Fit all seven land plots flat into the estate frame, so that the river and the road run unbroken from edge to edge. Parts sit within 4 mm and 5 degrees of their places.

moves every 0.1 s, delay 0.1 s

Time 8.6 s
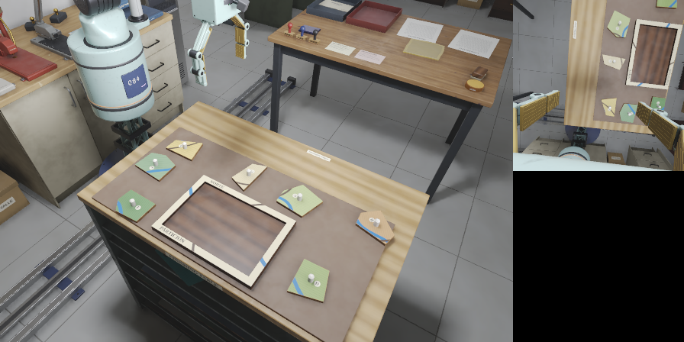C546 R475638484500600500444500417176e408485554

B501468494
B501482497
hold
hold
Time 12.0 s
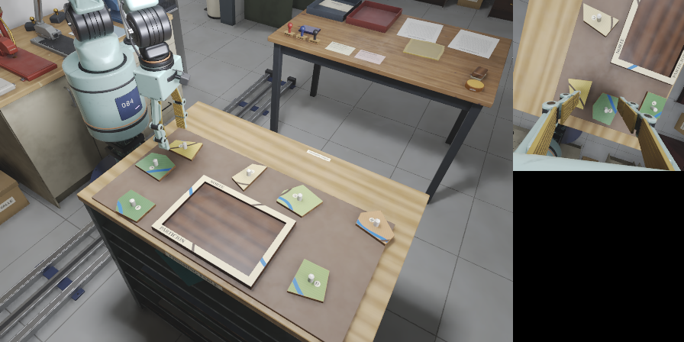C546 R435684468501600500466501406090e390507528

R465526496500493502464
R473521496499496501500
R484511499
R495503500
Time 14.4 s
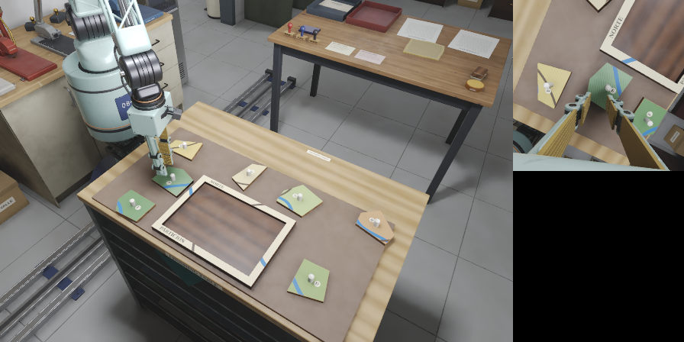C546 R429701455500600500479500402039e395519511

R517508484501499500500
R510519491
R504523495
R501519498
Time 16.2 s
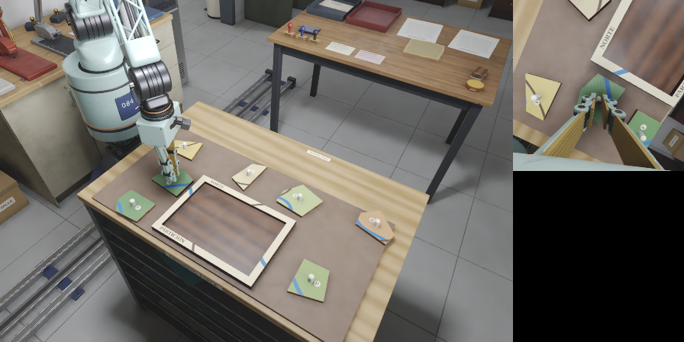C546 R435707449500600500480500402014e400525505

R515463484500490500500
R527474470500481501500
R533487462501474501500
R537496459500470500500
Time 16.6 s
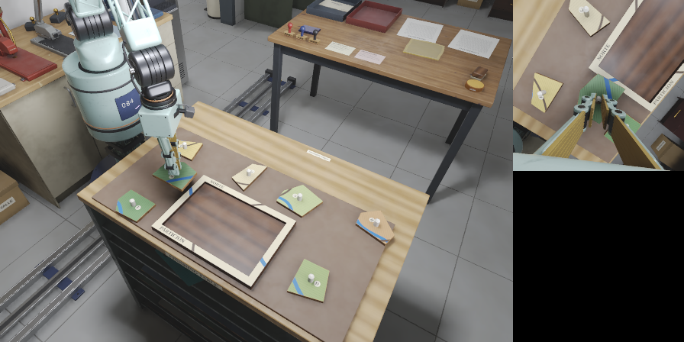C546 R441694442500600500495500400014e399522509

R538501458499468499500
R538502458498468498500
R538502458498468498500
R538501458498468498500
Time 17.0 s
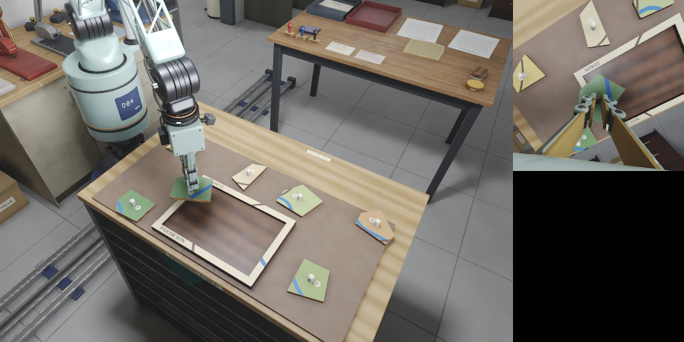C546 R457693424498600502540503409014e407534499

R538501457498468498500
R538501457498468498500
R538502458498468498500
R538502458498468498500
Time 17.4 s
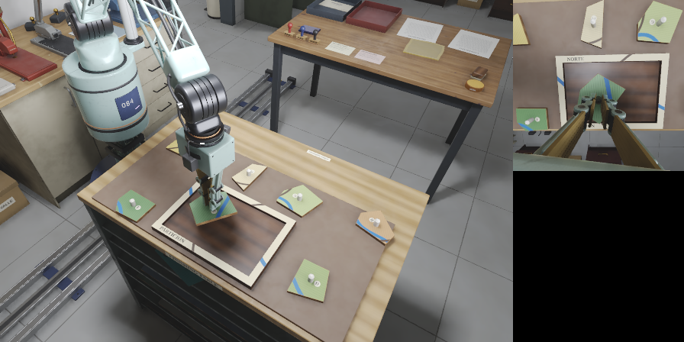C546 R474692406498600502578503438014e416550489

R538502458498469498500
R537504460498472498500
R531510466498481498500
R524517473498490498500
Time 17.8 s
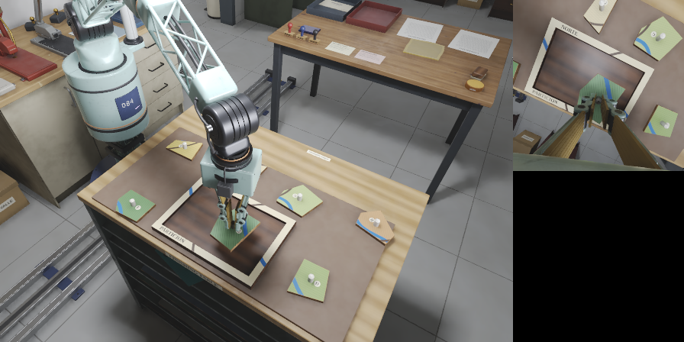C546 R490693389498600502598502479014e426572479

R514521483498495498500
R506521493498498498500
R501513498
hold
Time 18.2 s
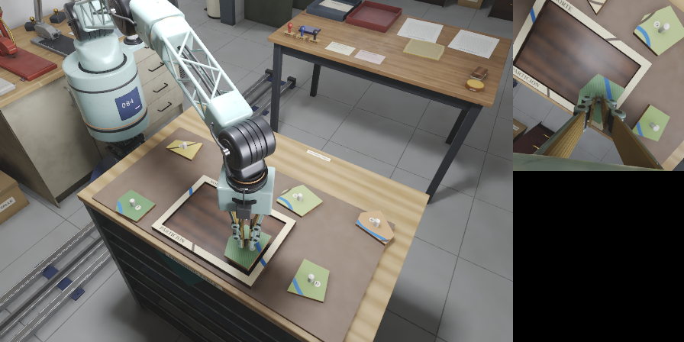C546 R496700381499600501599501489014e430587473

hold
hold
hold
hold
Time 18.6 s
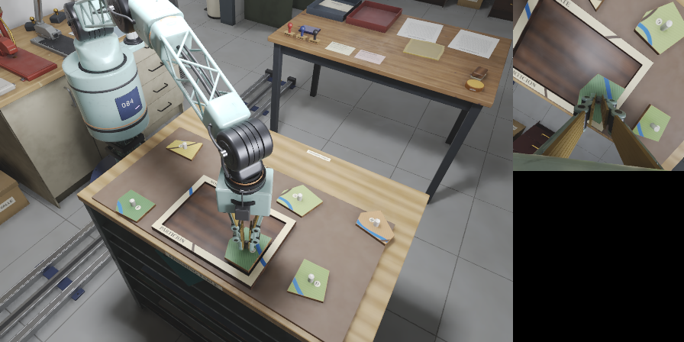C546 R496701381500600500599500489014e430585474

R500501500
R500503499
R500505498
R500505499
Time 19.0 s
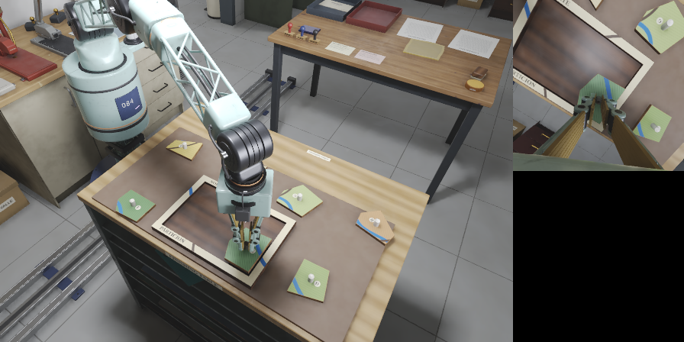C546 R496702381500600500599500489014e430586473

R500505499
R500504498
R501504496
R501503497
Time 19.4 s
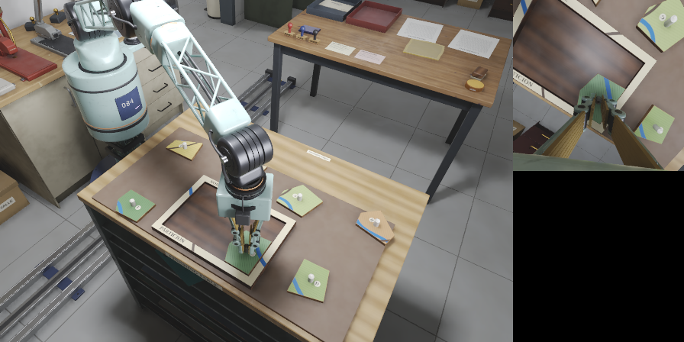C546 R496705380500600500599500489014e430588473

R500502498
R500503499
hold
hold
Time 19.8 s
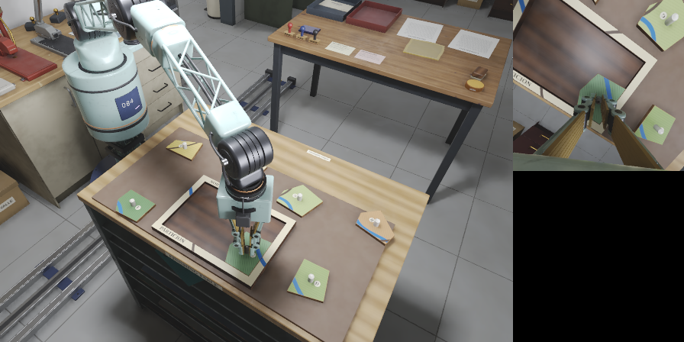C546 R497705380500600500599500489014e430589472

R500500500
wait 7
R500500500500500500526
hold
hold
hold
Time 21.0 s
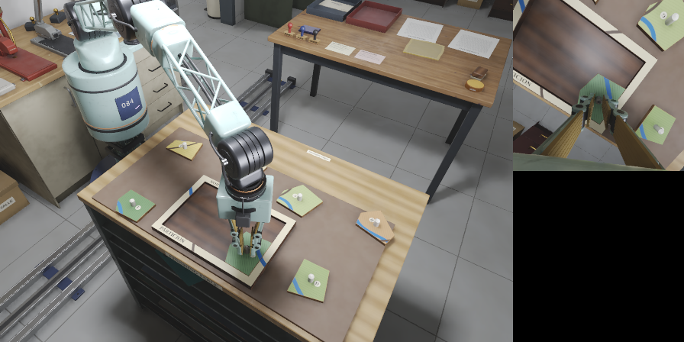C546 R497705380500600500599500489027e430589472

hold
hold
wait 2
R501485499498499500500
R504470497495498501500
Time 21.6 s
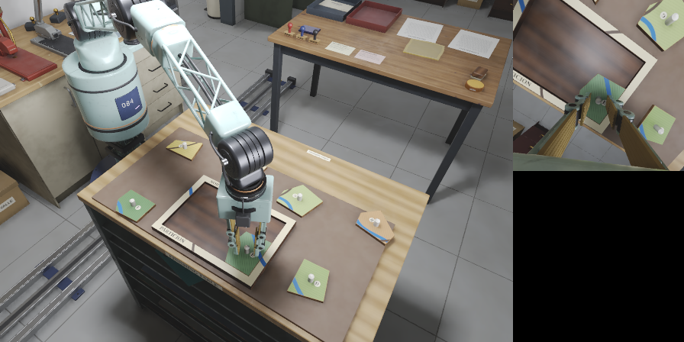C546 R497705380500600500599500489040e430589472

R516468493490496501500
R529482487486493501500
R538494483484492501500
R540497482483492501500
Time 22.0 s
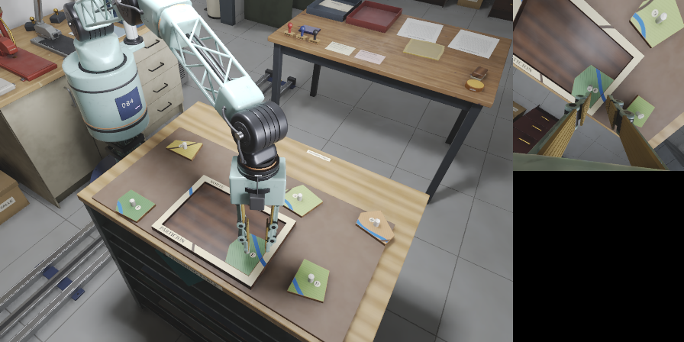C546 R505694376500599485600499497040e433582478

R542502481483492500500
R542502481482492499500
R541502482482491498500
R540503482483492497500
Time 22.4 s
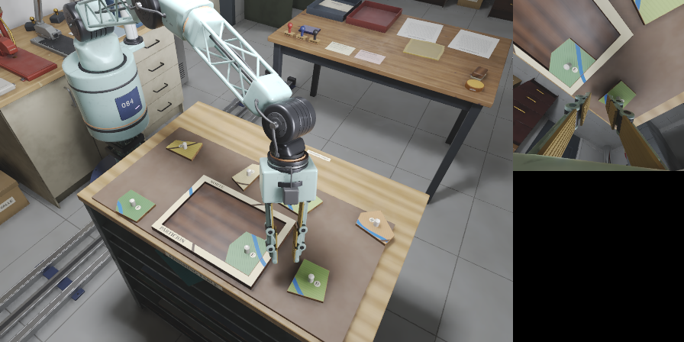C546 R523694368503593463600501509040e442586483

R537502484486494497500
R531502486490496498500
R519502492494497499500
hold
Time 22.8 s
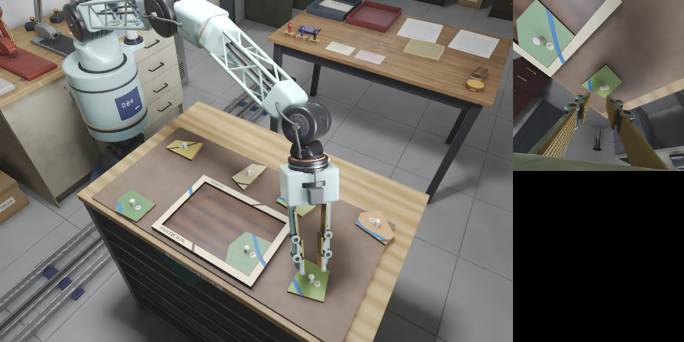C546 R537694362508586450599501517040e449593486

hold
hold
hold
hold
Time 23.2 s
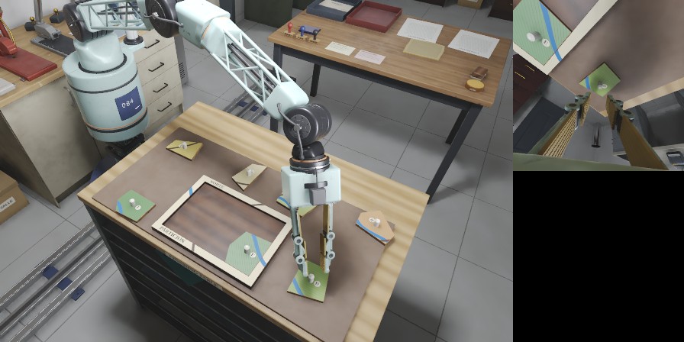C546 R538695361509585448598501518040e450593487

R500513499
R500526499
R500529499
R500521500499500499500
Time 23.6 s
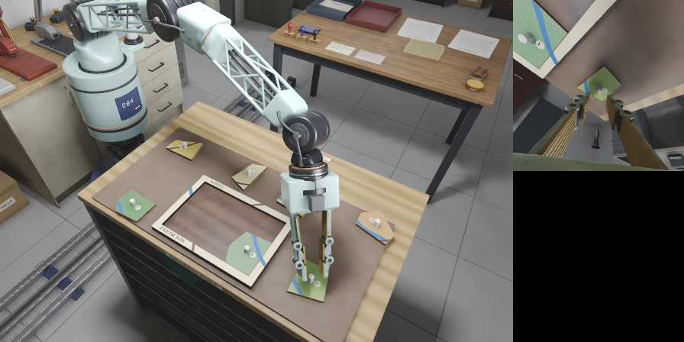C546 R538702361509585448598500518040e450596486

R500510500
R500503501500500500500
R500499501
R500500500
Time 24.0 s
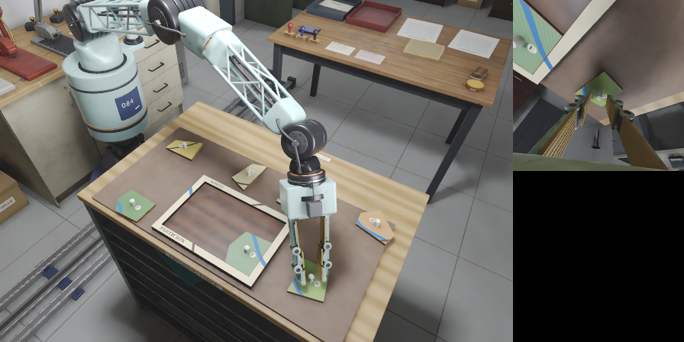C546 R538706361509585447598500518040e451598485

hold
hold
R500499500500500500460
hold
hold
